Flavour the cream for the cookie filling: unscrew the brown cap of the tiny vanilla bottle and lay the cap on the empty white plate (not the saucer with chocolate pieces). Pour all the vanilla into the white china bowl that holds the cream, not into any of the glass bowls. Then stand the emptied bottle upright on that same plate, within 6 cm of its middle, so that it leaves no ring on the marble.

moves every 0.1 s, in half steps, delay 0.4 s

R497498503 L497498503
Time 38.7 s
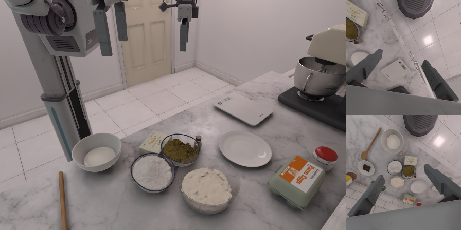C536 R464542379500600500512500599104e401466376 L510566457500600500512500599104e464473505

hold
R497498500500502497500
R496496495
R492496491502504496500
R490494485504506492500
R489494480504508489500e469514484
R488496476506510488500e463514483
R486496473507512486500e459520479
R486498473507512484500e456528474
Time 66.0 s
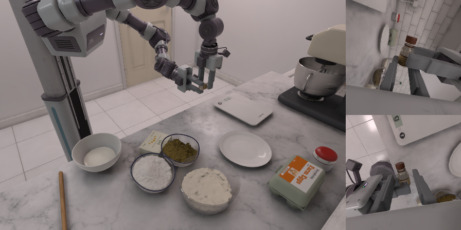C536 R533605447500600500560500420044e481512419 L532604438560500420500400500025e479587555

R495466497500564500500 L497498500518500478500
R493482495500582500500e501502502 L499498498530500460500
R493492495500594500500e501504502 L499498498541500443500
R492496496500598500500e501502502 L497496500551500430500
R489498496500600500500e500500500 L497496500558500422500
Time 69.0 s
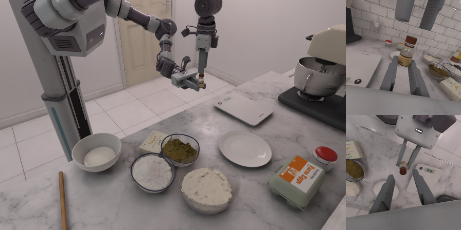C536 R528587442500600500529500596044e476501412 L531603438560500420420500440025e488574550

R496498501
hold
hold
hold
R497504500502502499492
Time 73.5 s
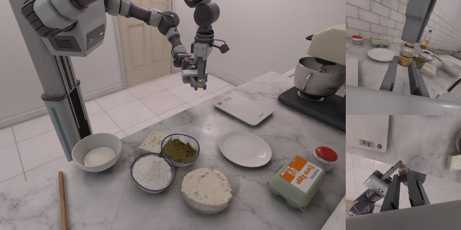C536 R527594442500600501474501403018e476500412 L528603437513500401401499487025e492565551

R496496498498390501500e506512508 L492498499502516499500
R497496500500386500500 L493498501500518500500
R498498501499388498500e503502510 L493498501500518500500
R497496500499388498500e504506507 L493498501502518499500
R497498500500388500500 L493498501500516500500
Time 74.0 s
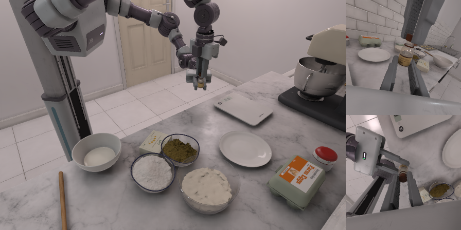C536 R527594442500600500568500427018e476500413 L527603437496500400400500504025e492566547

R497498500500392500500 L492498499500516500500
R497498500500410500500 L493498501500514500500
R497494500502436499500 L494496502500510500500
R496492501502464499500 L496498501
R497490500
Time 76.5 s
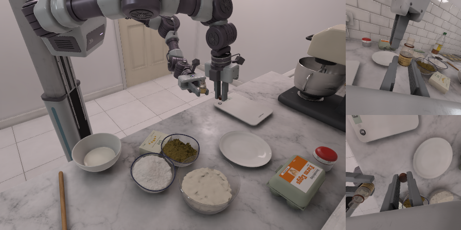C536 R545605413514599497560489421018e477516400 L531602424538500407407500462025e492567542

R525554454508556488500 L502498493497476500500e484522451
R519548466504536492500 L502498499500486500500
R514538479502518496500
R507526489500506497500e513544551
R502514496e509530536
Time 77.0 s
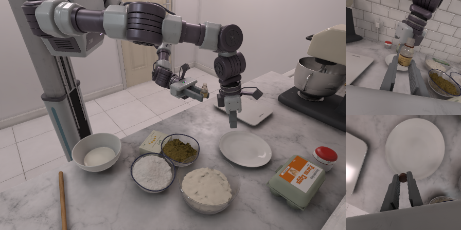C536 R554621395521598495486498401018e479533399 L533603418572500430430500428025e487579528

R496504498e503518523
Re503510513
hold
hold
hold
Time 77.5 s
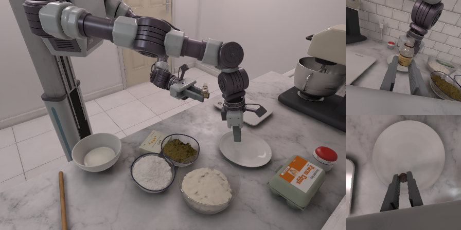C536 R558630390523597493473500404018e482544408 L533603418574500433433500426025e486580524

hold
hold
L497496505
L498496507
hold
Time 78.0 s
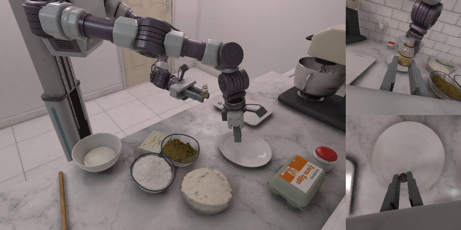C536 R559630390523597493473500404018e482545409 L533603418574500433433500426025e486580524

hold
R491506505
R490516503
R489524506
R491526505
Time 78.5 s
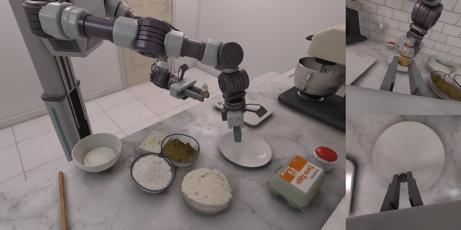C536 R559630390523597493473500404018e482545409 L533602418574500433433500426025e486580525

R491520505
R491512505 L497498503
hold
R491498502500500500510
R491496502500500500507
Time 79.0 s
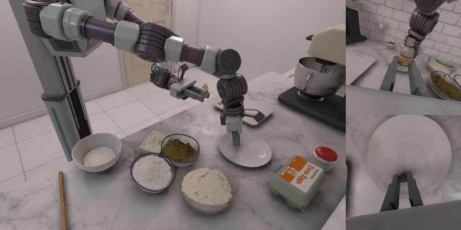C536 R558636390523597493473500404018e482549411 L533602418574501433433500426025e486580525

hold
hold
R491496505
R490488503
R488476504500500500519
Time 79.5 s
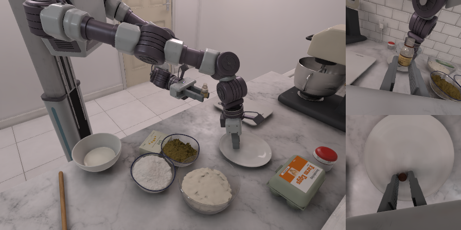C536 R558637390523597493473500404025e482551412 L533602418574500433433500426025e486580525

R487460503
R483450504502498499500
R475446510506492495500
R470446514508484491500
R464448516510476487500
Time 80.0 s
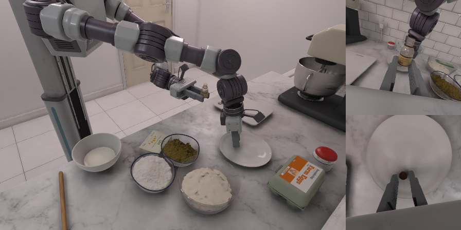C536 R558634391523597494473500404030e482549411 L533603418574500433433500426025e486580525

R455450524515466483500e430494389
R447448530519458476500
R440444531520452468500
R431442536521446462500
R426438539520444458500
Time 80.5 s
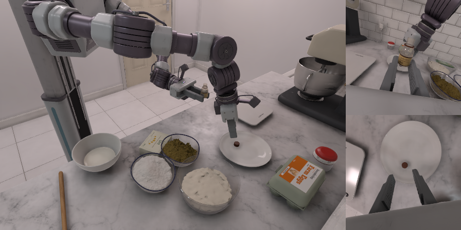C536 R552621393531595503487507401044e473537386 L533602418574500433433500426025e486580525

R425434541519446454500
R426434539516450450500
R428434538517452448500
R436442539514458450500
R446454539512466454500
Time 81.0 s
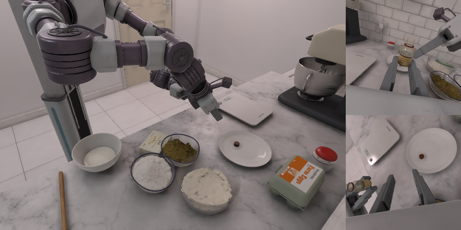C536 R536605401551578536536519408044e445539356 L533602418574500433433500426025e486580525

R473476543509476467500
R499496542506486479500
R518510544504492489500
R526518541
R522516531
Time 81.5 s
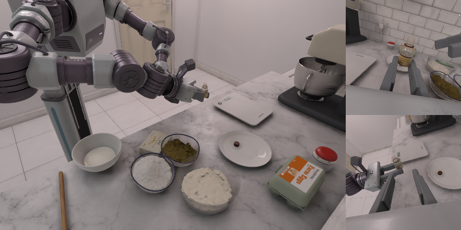C536 R520590410561548563570504429044e418542345 L533602418574500433433500426025e486580525

R514512520
R503504510
hold
hold
hold
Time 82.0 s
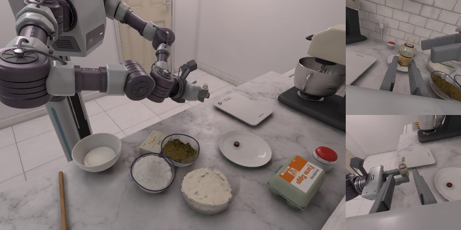C536 R526593419561542567574500433044e424547347 L534603418574501433433500426025e486580525

hold
hold
R500498503
R499496506
R499496506
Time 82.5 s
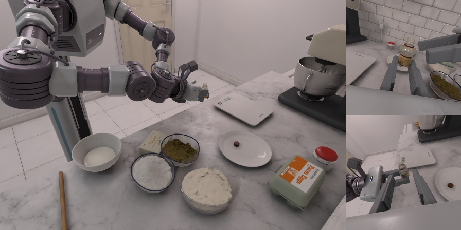C536 R526594420561542567574500433044e425547347 L533602418574500433433500426025e486580525

hold
hold
R502500506500500500495
R506504511
R511508517
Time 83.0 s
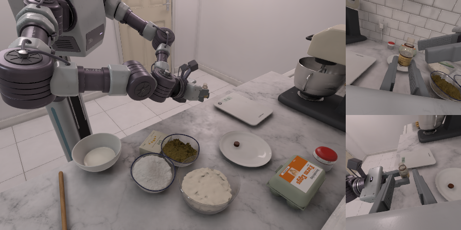C536 R526594420561542567574500433044e425547348 L533602418574500433433500426025e486580525

R518512522
R520512525
R517512525e529506513
R514508520
R509504514
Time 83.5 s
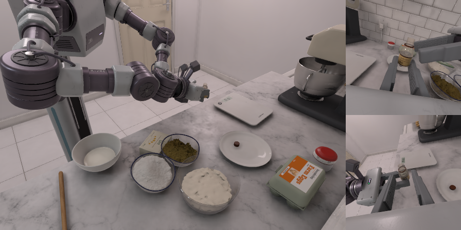C536 R528595422561542567574500433039e427548348 L533602418574500433433500426025e486580525

hold
hold
R497498503500500500482
hold
hold
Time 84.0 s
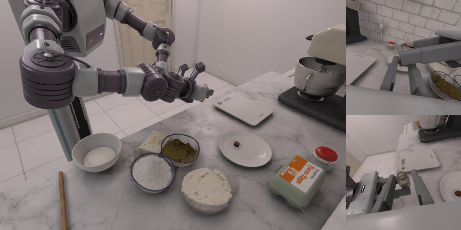C536 R533598427561542567574500433039e433550351 L533602418574500433433500426025e486580525

hold
R498498501
hold
L497498503499500498519
hold
